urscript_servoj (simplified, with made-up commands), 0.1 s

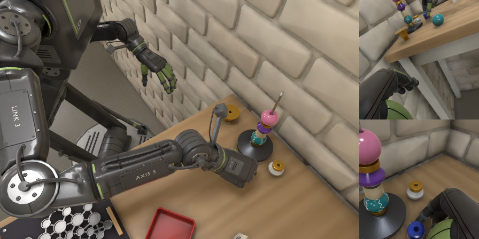R joints 54 63 -64 96 55 -42 71, 573 -307 930, 18 46 -87, 93 -37 -1, 13, tips 15 27 124, 15 65 125, 6 45 63, -10 42 56, -22 42 51. L joints -25 3 -31 137 -1 -61 1, 288 -7 862, 16 -28 -95, -87 41 -27, 96, tips 15 12 123, 21 -106 124, 4 -106 125, -13 -107 122, -28 -104 102. Torso joints 455. Base. Camera 434 -613 1553, -6 56 -83, 99 11 1
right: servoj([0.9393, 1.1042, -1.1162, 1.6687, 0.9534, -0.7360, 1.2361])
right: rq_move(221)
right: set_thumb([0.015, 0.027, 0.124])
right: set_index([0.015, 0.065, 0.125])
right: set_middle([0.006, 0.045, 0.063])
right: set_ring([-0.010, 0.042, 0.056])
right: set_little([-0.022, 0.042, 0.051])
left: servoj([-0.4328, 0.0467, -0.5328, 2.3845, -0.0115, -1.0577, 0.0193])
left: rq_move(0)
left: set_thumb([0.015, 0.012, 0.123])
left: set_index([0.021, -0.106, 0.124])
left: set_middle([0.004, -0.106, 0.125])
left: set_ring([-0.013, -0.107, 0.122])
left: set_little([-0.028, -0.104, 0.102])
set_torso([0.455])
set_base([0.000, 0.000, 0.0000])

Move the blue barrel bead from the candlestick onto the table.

right: servoj([0.9209, 1.0976, -1.1187, 1.6603, 0.9347, -0.7175, 1.2446])
right: rq_move(255)
right: set_thumb([0.015, 0.036, 0.122])
right: set_index([0.017, 0.057, 0.123])
right: set_ring([-0.011, 0.043, 0.055])
set_base([0.000, 0.000, 0.0001])
